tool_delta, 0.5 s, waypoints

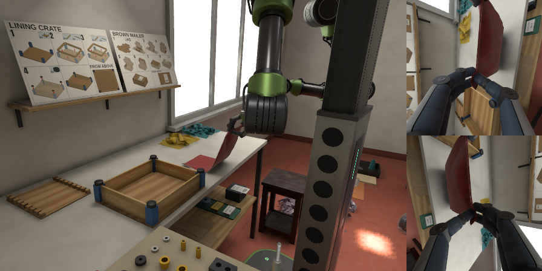R 205 319 1194, -80 56 21, -49 -82 29, 0, tips 0 -8 145, 12 5 147, -12 5 146. L 133 319 1075, -55 56 62, 47 82 -32, 0, tips 0 7 145, 12 -6 146, -12 -5 146. Base. Camera 553, 1 31 95, 100 -2 0

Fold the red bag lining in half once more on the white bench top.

R483495568535501510500t500513494i500488494m500489495 L483506567465500489501t500486493i500512495m500511495 B500500500
